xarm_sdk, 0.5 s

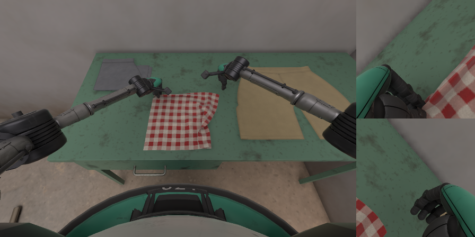R 617 -208 901, 10 -17 -98, 99 4 10, 40, tips 15 19 124, 21 74 125, 4 74 125, -12 75 121, -28 76 109. L 610 98 831, 13 -4 -99, -96 23 -13, 0, tips 15 -37 126, 21 -51 126, 5 -51 126, -12 -47 122, -27 -49 109. Base. Head 0 56. Camera 79 0 1426, 54 0 -84, 0 -100 0
right.set_servo_cartesian([616.6, -207.9, 901.3, 174.4, 10.2, 91.3])
right.set_gripper_position(358)
right.move_thumb(15.2, 18.8, 124.0)
right.move_index(20.9, 74.2, 124.8)
right.move_middle(3.6, 74.2, 125.0)
right.move_ring(-12.4, 74.7, 121.3)
right.move_little(-27.9, 76.4, 109.0)
left.set_servo_cartesian([610.0, 97.6, 830.9, -172.4, -0.3, -103.3])
left.set_gripper_position(0)
left.move_thumb(14.9, -37.1, 125.9)
left.move_index(21.2, -50.6, 125.6)
left.move_middle(4.5, -50.6, 126.0)
left.move_ring(-12.4, -46.8, 122.0)
left.move_little(-27.1, -49.2, 109.4)
base.move(0.0, 0.0, 0.0)
head.move(0.0, 56.1)

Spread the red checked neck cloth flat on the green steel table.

right.set_servo_cartesian([587.8, -223.7, 916.0, 176.9, 6.1, 93.5])
right.set_gripper_position(360)
right.move_thumb(15.3, 18.2, 123.8)
right.move_index(20.8, 74.3, 124.8)
right.move_middle(3.7, 74.3, 124.9)
right.move_ring(-12.1, 74.8, 122.0)
right.move_little(-28.1, 76.2, 109.2)
left.set_servo_cartesian([610.0, 97.5, 830.9, -172.3, -0.3, -103.3])
left.move_thumb(17.4, -61.7, 116.9)
left.move_index(20.0, -40.7, 121.4)
left.move_middle(4.4, -44.4, 123.2)
left.move_ring(-12.4, -46.7, 121.9)
left.move_little(-27.0, -49.1, 109.4)
base.move(0.1, -0.1, 0.0)
head.move(-0.1, 55.9)
